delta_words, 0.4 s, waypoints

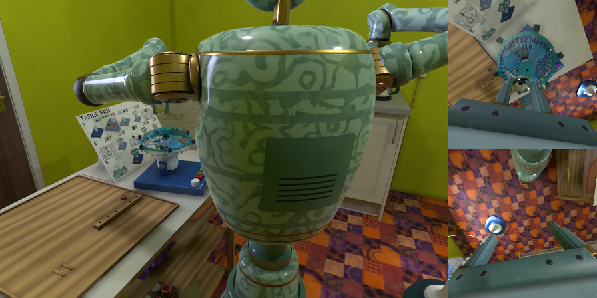R 485 172 943, 0 100 0, -91 0 41, 110. L -239 273 1042, 0 100 -1, 95 0 31, 36. Base. Camera 573, 0 38 92, 100 0 0

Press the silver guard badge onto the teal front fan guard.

R right 0 tipaway 0 L right 8 down 14 away 10 tipaway 0 close 10 B500500500
